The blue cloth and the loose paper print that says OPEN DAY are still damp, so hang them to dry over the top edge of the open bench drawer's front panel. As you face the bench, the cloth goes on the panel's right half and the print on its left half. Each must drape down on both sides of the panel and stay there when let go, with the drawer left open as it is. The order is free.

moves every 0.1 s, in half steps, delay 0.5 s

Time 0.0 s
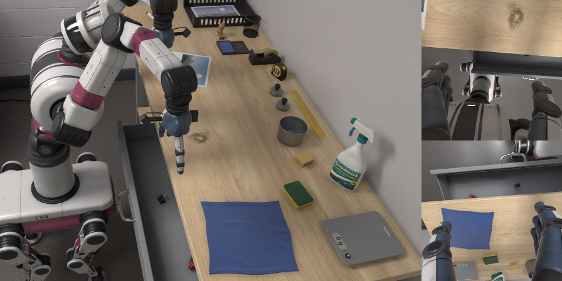C544 R494720467500600500471500596126t500425645i523574647m500574647r477574647e449670532 L475716566500600500529500404126t500576645i523426647m500426647r477426647e437681631

hold
R496492499 L498492500
R492476497500500498500e476472488 L492476497500500498500e485478494
R490458497501500496500e452444472 L490456497501500496500e474460488
R488444496e438428458 L488444496e470452483
R494446499e444432455 L494446499e477458480
R506456501e452438456 L506456501e480462483
R508464503e456440455 L506464501e482464485
R502462500e457440451 L502462500e482464485
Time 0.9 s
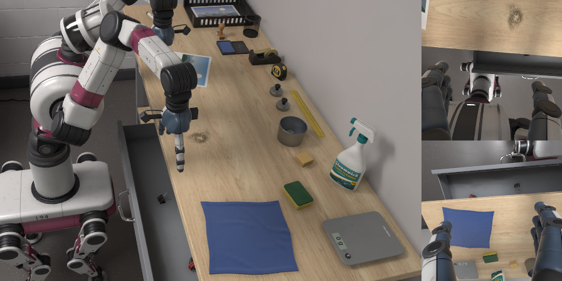C544 R493715467501600500471500596126t500425645i523574647m500574647r477574647e443664529 L474710565502600500529500404126t500576645i523426647m500426647r477426647e434676630

R502460500500500500500e461442448 L502462500500500500500e486466486
R508468503e468446447 L508470503e490470486
R510482503500500502500e478452458 L512484504500500502500e495474493
R508494503e491474476 L508496503500500502500e500490498
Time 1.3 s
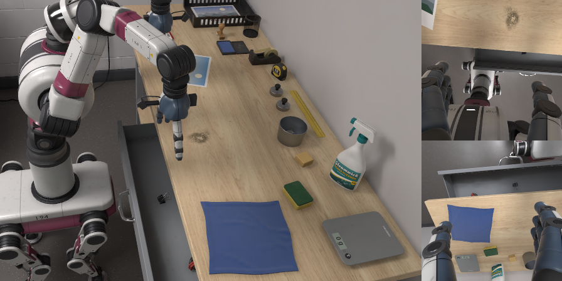C544 R493704467501600500471500596126t500425645i523574647m500574647r477574647e433650520 L474700565501600500529500404126t500576645i523426647m500426647r477426647e429668626

hold
hold
R502498500
hold
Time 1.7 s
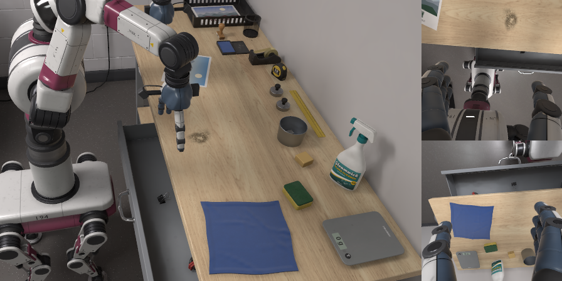C544 R494697467500600500471500596126t500425645i523574647m500574647r477574647e426638509 L475694565501600500529500404126t500576645i523426647m500426647r477426647e426661623

E500471
hold
hold
hold
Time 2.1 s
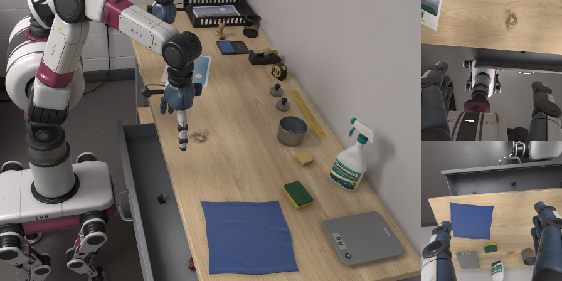C544 R494698467500600500471500596126t500425645i523574647m500574647r477574647e426637508 L475694566500600500529500404126t500576645i523426647m500426647r477426647e427661623

hold
hold
R507510495500508500500t500505500i500495500m500495500r500495500e517508511 L503514521500502500500t500495500i500505500m500505500r500505500
R513522492500518500500t500512500i500488500m500488500r500488500e535516522 L506528543500504500500t500488500i500512500m500512500r500512500
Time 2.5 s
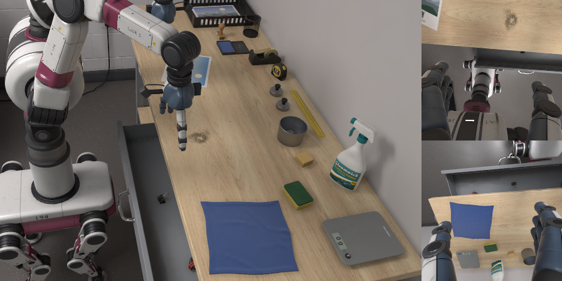C544 R494698467500600500471500596126t500425645i523574647m500574647r477574647e426637508 L475694566500600500529500404126t500576645i523426647m500426647r477426647e427661623

R522532491500526502500i500489500m500489500r500489500e549524526 L510542566500506500500t500488500i500512500m500512500r500512500
R526540488500532500500t500509499i500490499m500490499r500490499e553528522 L510550578500508502500t500490500i500511500m500511500r500511500
R529544484500534500500t500507499i500489499m500489499r500489499e550528514 L511556585500508500500t500493500i500504500m500504500r500504500
R529546482500536500500t500506500i500489500m500489500r500489500e546526505 L511558589500510500500t500495500i500504500m500504500r500504500
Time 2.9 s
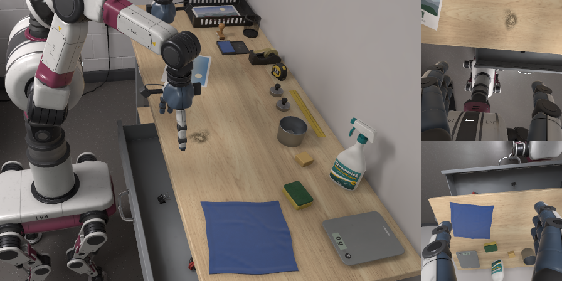C544 R494698467500600500473500596126t500426645i523572647m500572647r477572647e427638509 L475695567500600500528500404126t500575645i523427647m500427647r477427647e427662625

R529546482500536500500t500506500i500488500m500488500r500488500 L512558591500510500500t500498501i500504500m500504500r500504500
R529546482498536500500t500507500i500487500m500487500r500487500 L512558591500510500500t500502500i500502500m500502500r500502500
R529546484498538500500t500508500i500488500m500488500r500488500 L511558589500508500500t500498499
R529546484500538498500t500509500i500495500m500495500r500495500 L511558589500508502500t500489500i500506500m500506500r500506500
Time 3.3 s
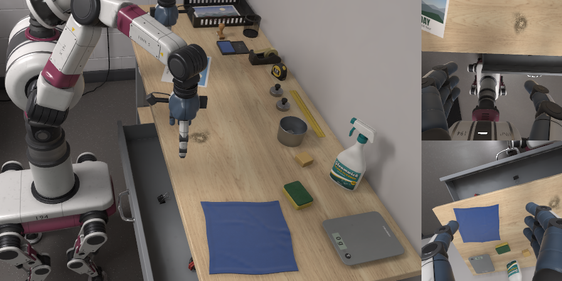C544 R500706464500600500495500600101t500438645i523557647m500557647r477557647e438644514 L477705583500600500523500403103t500562646i523441647m500441647r477441647e426667641

R529546484500536498500t500510500i500496500m500496500r500496500 L512558591502508500500t500498499i500500499m500500499r500500499
R529546484500536500500t500511500 L512558591502510500500t500493500i500504500m500504500r500504500
R529546484500536500500t500506500i500499500m500499500r500499500 L511558589500510500500t500503499i500497500m500497500r500497500
R529546482498536498500t500506500i500495500m500495500r500495500 L511558589500508500500
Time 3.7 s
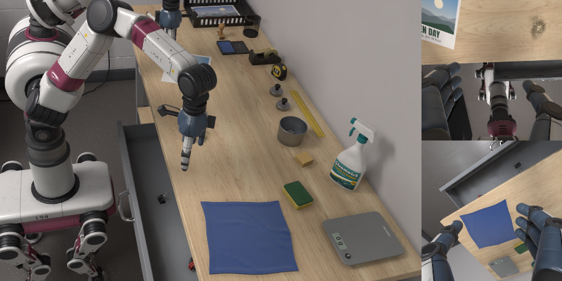C544 R506716460499600500523500597079t500445645i523542646m500542646r477542646e447649513 L480718602500600499516499401099t500561646i523444647m500444647r477444647e423675657

R529546482498536498500t500502499i500499500m500499500r500499500 L511558589502508500500
R529546484500536500500t500502499i500499500m500499500r500499500 L512558591502508500500
R531546484500536500500t500514498i500494499m500494499r500494499 L512558591500510500500
R529546484500536498500t500503500i500501500m500501500r500501500 L510560591500510500500
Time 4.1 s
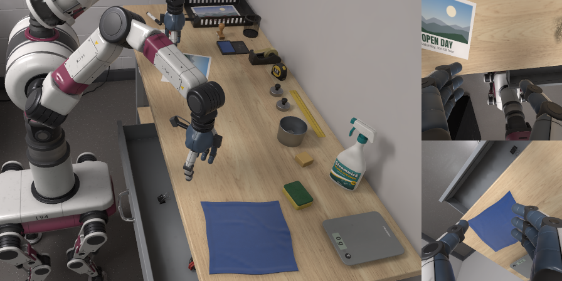C544 R512726457499600500549500587066t500455645i523539647m500539647r477539647e455655510 L482731622500600499509499400090t500554645i523446647m500446647r477446647e419684669

R529546484500536498500 L511558589500508498500
R529546482500536500500 L513558589502508498500
R529548482500536500500e532546487 L511556585502508500500
R529548484500538498500 L511550576500508500500
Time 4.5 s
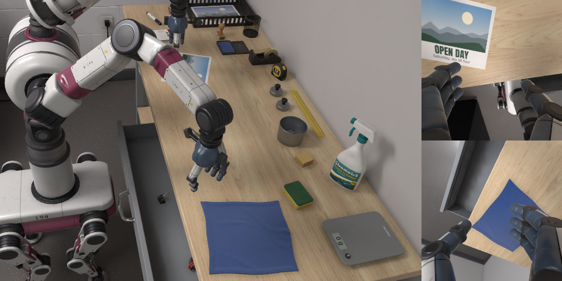C544 R519736453499600500571501571058t500460645i523536646m500536646r477536646e463663507 L484743641499600500502500400096t500558645i523444647m500444647r477444647e414692677

R529546484500538498500t500499500 L507540562
R529544484500536498500 L506528543502504498500
R527544484500534500500 L503514521
R526540486500530500500 L501504506
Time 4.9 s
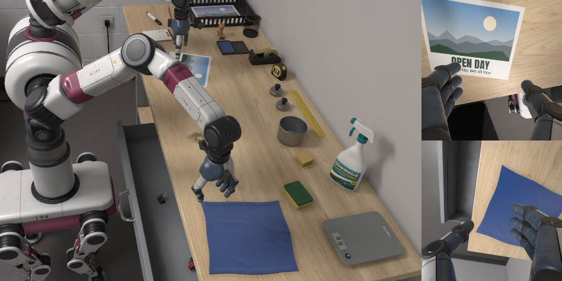C544 R525747450499600500587501549058t500461645i523538647m500538647r477538647e470672504 L487756660499600500496500400096t500558645i523444647m500444647r477444647e411699682

R520530489498524500500 L500500500500500500500
R513522492498518498500
R507510495
R502504498 L500500500
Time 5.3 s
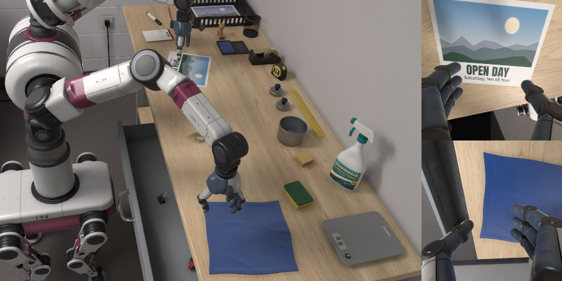C544 R531756446499600501597501524059t500461645i523538647m500538647r477538647e475681500 L488762670500600500493500400096t500558645i523444647m500444647r477444647e410702684

R500500500500500500500
hold
R500504500 L500504500
R504522499 L506522501
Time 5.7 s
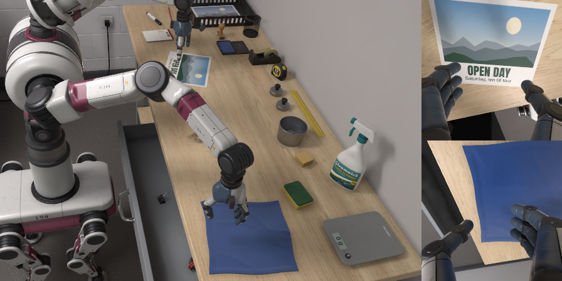C544 R534761445500600500599500510059t500461645i523538647m500538647r477538647e477686497 L488762670500600500492500400096t500558645i523444647m500444647r477444647e410702684

R507544497e510530500 L510544503
R510562498 L516562504
R510570500500502500500 L516568504
R506562499 L510560502500500498500
R502548500 L504548501
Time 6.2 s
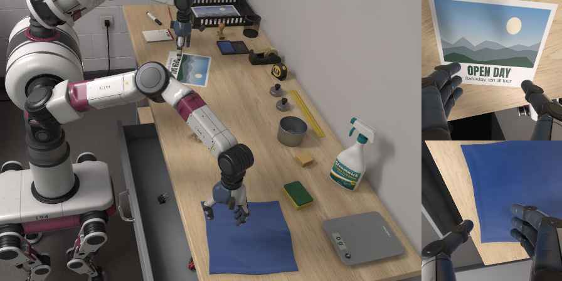C544 R535763445500600500599500510059t500461645i523538647m500538647r477538647e478687497 L488764670500600500492500400096t500558645i523444647m500444647r477444647e410703684

R500534500 L500536500
R498526500 L498526500
R500516500 L500516498
hold
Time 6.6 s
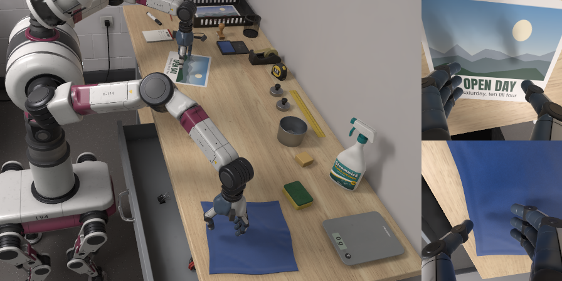C544 R536777444499600500600501509059t500461645i523538647m500538647r477538647e481695496 L491778671500600500493500400096t500558645i523444647m500444647r477444647e413709682

hold
hold
Rt500505500i500495500m500495500r500495500 Lt500490500i500508500m500509500r500509500
Lt500486500i500512500m500512500r500512500
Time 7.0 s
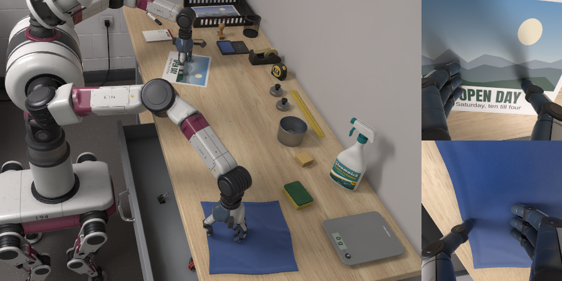C544 R536782444500600500600500510059t500461645i523538646m500538646r477538646e481698495 L491783671501600501492501400097t500558645i523443647m500443647r477443646e414711682

Lt500489500i500512500m500512500r500513500
Rt500505500i500495500m500495500r500495500 Lt500502500i500513500m500513500r500513500
R500504500t500505500i500495500m500495500r500495500 Li500512500m500513500r500513500
Rt500505500i500495500m500495500r500495500 L498508500i500512500m500513500r500513500
Rt500505500i500495500m500495500r500495500 Li500512500m500512500r500513500
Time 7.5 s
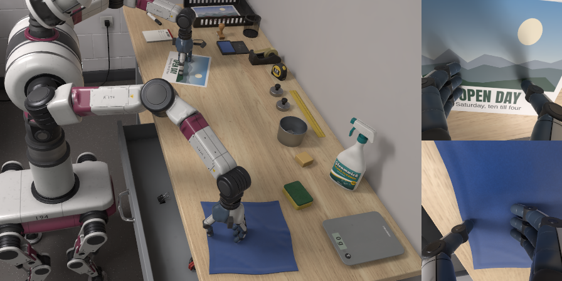C544 R536782444500600500600500510055t500463645i523536646m500536646r477536646e481698495 L491783671501600501492501400089t500554645i523447646m500447646r477447646e414711682

Rt500505500i500495500m500495500r500495500 Li500512500m500512500r500512500
Rt500505500i500495500m500495500r500495500 Li500512500m500512500r500512500
Rt500505500i500495500m500495500r500495500 Li500512500m500512500r500511500
Rt500505500i500495500m500495500r500495500 Lt500497501i500507501m500507501r500507501
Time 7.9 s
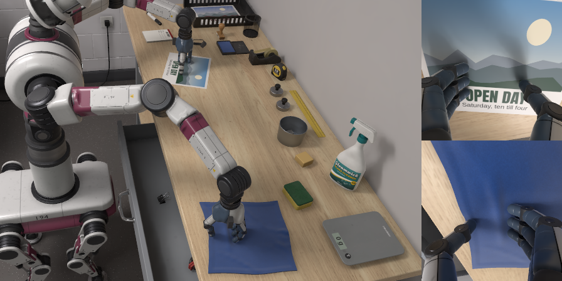C544 R537782444500600500600500510047t500467645i523532646m500532646r477532646e481698495 L491783671501600501492501400078t500556645i523460646m500460646r477460646e414711682

Rt500505500i500495500m500495500r500495500 Lt500479499i500504499m500503499r500503499
Rt500505500i500495500m500495500r500495500 Lt500466497i500509498m500509498r500509498
Rt500505500i500495500m500495500r500496500 Lt500459492i500514496m500514496r500514496
Rt500505500i500496500m500495500r500496500 Lt500465491i500515495m500515496r500515496
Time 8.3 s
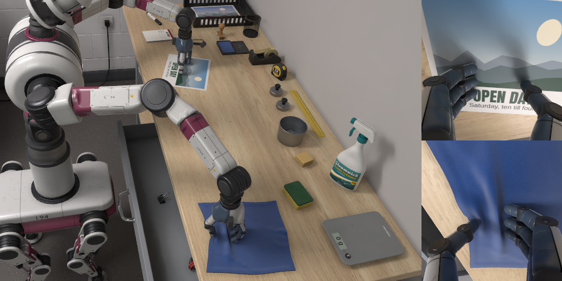C544 R536782444500600500600500510037t500472645i523527646m500527646r477527646e481698495 L491783671501600501492501400066t500556645i523472646m500472646r477472646e414711683

Rt500505500i500496500m500495500r500496500 Lt500473491i500516496m500516496r500516496
Rt500505500i500496500m500495500r500496500 Lt500507505i500493504m500493504r500493504
Rt500505500i500496500m500495500r500496500 Lt500509506i500492504m500493504r500493504
Rt500505500i500496500m500495500r500496500 Lt500510507i500486505m500486505r500487505
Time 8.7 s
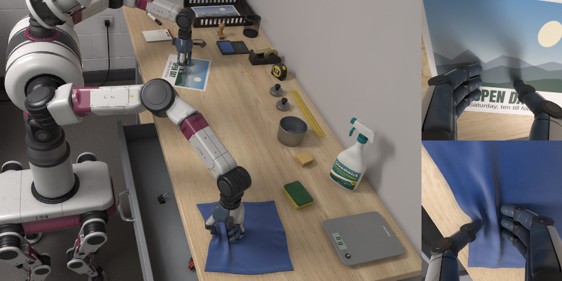C544 R536782444500600500600500510027t500477645i523522646m500521646r477522646e481698495 L491783671501600500492500400031t500531643i523482645m500482644r477481644e414711683

Rt500505500i500496500m500495500r500496500 Lt500504503i500489503m500489503r500490503
Rt500505500i500496500m500495500r500496500 Li500490503m500489503r500490503
R502500500i500496500r500496500 L502502500t500504502i500491502m500490502r500490502
Ri500496501r500496501 Lt500504502i500492502m500491502r500491502
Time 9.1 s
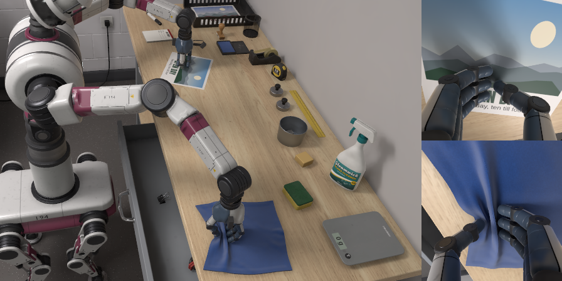C544 R536782444500600500600500510017t500482645i523517646m500517647r477518646e481698495 L491783671501600500492500400013t500518642i523487645m500487644r477487644e413711683

Rt500503499i500499500r500499500
Rt500505498i500499499m500497499r500499499 Lt500501500i500497501
Ri500499499r500499499 Lt500500499m500498501r500498501
Rt500507497i500498499m500495498r500498499 Li500499500r500499500
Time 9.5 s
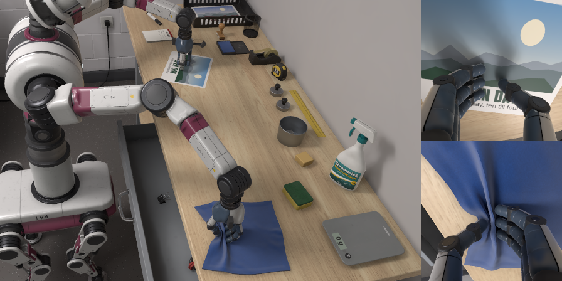C544 R537782444500600500600500510010t500485645i523513646m500513647r477513646e481698495 L491782670501600500492500400024t500521645i523479647m500479647r477479647e414711683

Rt500516493i500493498m500490497r500493498 Li500501500m500500501r500500501
Rt500524487i500488495m500486494r500488495 Lm500501500r500501501
Rt500521489i500491496m500487495r500491496 Li500502499r500502500
Rt500516492i500495498m500487495r500495498 Li500503499m500501500r500502500
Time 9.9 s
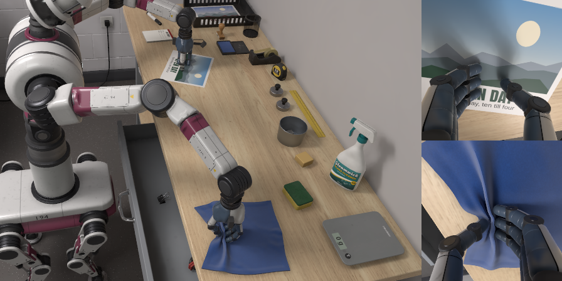C544 R537782444500600500600500510008t500487645i523511646m500512647r477512646e481698495 L491782670501600500492500400029t500523645i523476647m500476647r477475647e414711682

Rt500511495i500499500m500488496r500499500 Lm500501500r500502500
Rt500508496i500500501m500489496r500502501 Lm500502500r500502500
Rt500505498i500502501m500490497r500503502 L498498500498502500500t500508500i500492500m500492499r500493500
Rt500503499i500502501m500491498r500503502 L497480504498504500500t500517500i500484500m500481499r500482499
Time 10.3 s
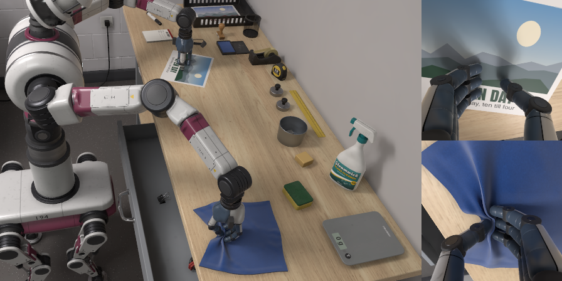C544 R537782444500600500600500509002t500494642i523504643m500513647r477504643e481698495 L491782671501600501492501400028t500523645i523477647m500477647r477477647e414711682

Rt500502500i500502501m500492498r500503502 L499470508500508500500t500524500i500477500m500475499r500474499
Rt500501500i500502501r500503501 L498474512500512502500t500528500i500474500m500474500r500474499
R500504500t500501500i500502501m500493498 L498486512500510502500t500528500i500472500m500476500r500475500
Rt500501500r500502501 L499494506500506500500t500522500i500478500m500482500r500482500
Rt500500501i500502501m500494498 Lt500515499m500488499r500488499
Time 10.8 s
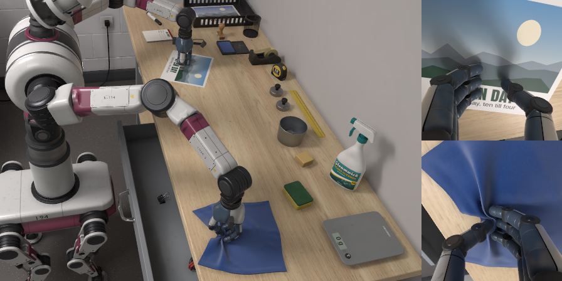C544 R537782444500600500600500509002t500493643i523506645m500514648r477506645e481698495 L491781671500600500491500400040t500529645i523472647m500471647r477471647e413710683

Lt500510499i500494499r500494499
hold
Lt500503500m500499500r500499500
Lt500501500
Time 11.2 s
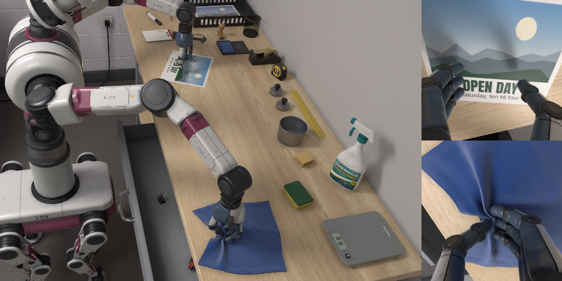C544 R537782444500600500600500510003t500492644i523508646m500513648r477508646e481698495 L491777673500600500484500401100t500559646i523440647m500441647r477440647e412709683

hold
hold
Rt500500499
hold
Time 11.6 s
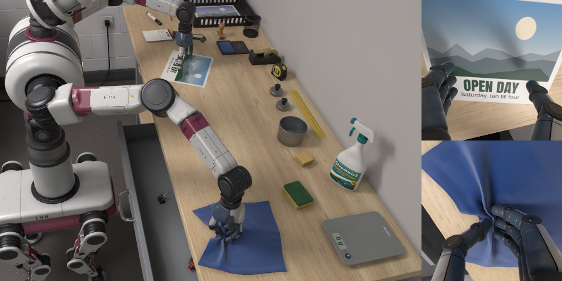C544 R537782444500600500600500510003t500491645i523509646m500513648r477509646e481697495 L491777673500600500484500401114t500567645i523434647m500435646r477435646e412709683

hold
hold
hold
Rt500501500
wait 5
L502516498
L502532498
L500536498500500502500
L500526500
L500514498
L500508500
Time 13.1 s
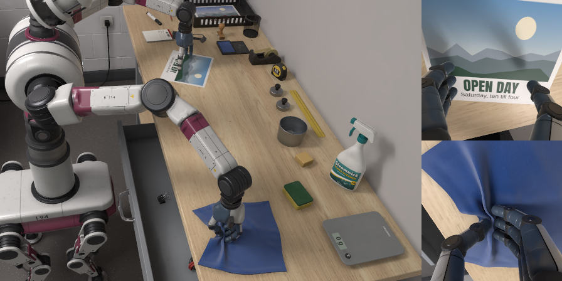C544 R537782444500600500600500510003t500491644i523509646m500512648r477509646e481698495 L491777673500600500484500401115t500567645i523434647m500435646r477435646e413709683

hold
hold
Lt500495500i500505500m500505500r500505500
Lt500487500i500513500m500513500r500513500
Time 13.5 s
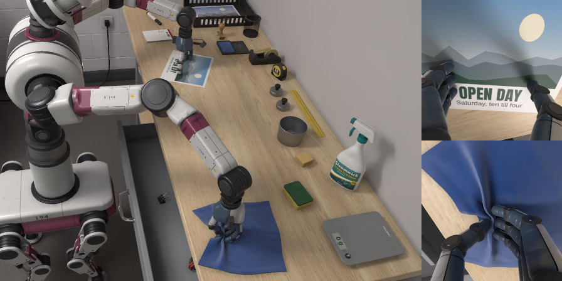C544 R537782444500600500600500510003t500490644i523509646m500512648r477509646e481698495 L491783673500600500484500401115t500567645i523434646m500435646r477435646e413711683

hold
Lt500494501i500514501m500514501r500514501
Lt500504501i500514501m500514501r500514501
Li500514501m500514501r500513501
Lt500504500i500513500m500513500r500513500
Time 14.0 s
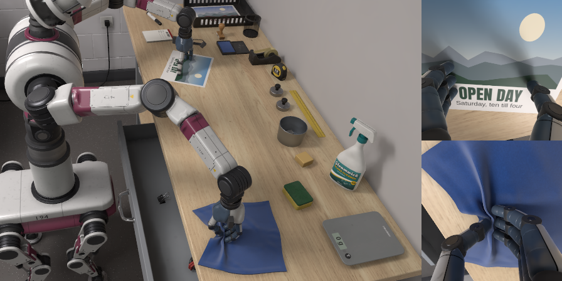C544 R537782444500600500600500510003t500490644i523509646m500512648r477509646e481698495 L491783673500600500484500401111t500566644i523437646m500437646r477437646e413711683

Li500512500m500512500r500512500
Li500512500m500512500r500512500
Li500512500m500512500r500512500
Li500512500m500512500r500512500
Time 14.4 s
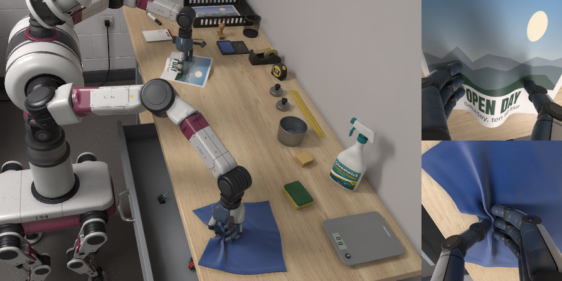C544 R537782444500600500600500510003t500490644i523509646m500512648r477509646e481698495 L491783673500600501484501401097t500565645i523450647m500451647r477452647e414711683

Li500512500m500512500r500512500
Li500512500m500512500r500512500
Li500512500m500512500r500505500
Li500511500m500505500r500505500
